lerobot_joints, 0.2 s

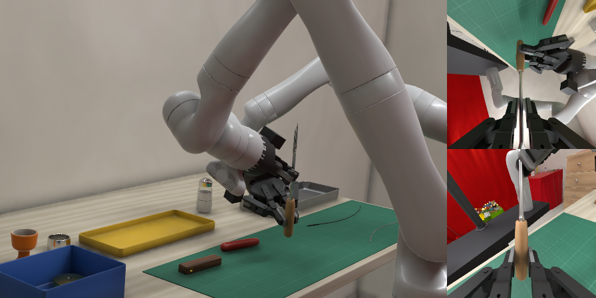R joints 5 68 -31 63 -26 92 111, 419 22 97, -76 51 -40, 62 74 -25, 18. L joints -16 31 -10 116 -61 77 -13, 392 105 206, -16 -91 -38, 90 -29 33, 13. Camera -153 1389 501, 46 -87 -18, -87 -48 7
{"right_j1.pos": 4.9, "right_j2.pos": 67.5, "right_j3.pos": -30.8, "right_j4.pos": 63.5, "right_j5.pos": -26.3, "right_j6.pos": 91.7, "right_j7.pos": 111.4, "right_grip.pos": 22, "left_j1.pos": -15.8, "left_j2.pos": 31.2, "left_j3.pos": -9.9, "left_j4.pos": 116.1, "left_j5.pos": -60.5, "left_j6.pos": 76.9, "left_j7.pos": -13.1, "left_grip.pos": 15}

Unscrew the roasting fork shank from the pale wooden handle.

{"right_j1.pos": 4.8, "right_j2.pos": 67.6, "right_j3.pos": -30.8, "right_j4.pos": 63.4, "right_j5.pos": -26.4, "right_j6.pos": 91.8, "right_j7.pos": 111.4, "right_grip.pos": 0, "left_j1.pos": -9.3, "left_j2.pos": 33.5, "left_j3.pos": -10.4, "left_j4.pos": 101.7, "left_j5.pos": -48.2, "left_j6.pos": 83.1, "left_j7.pos": -13.2, "left_grip.pos": 15}
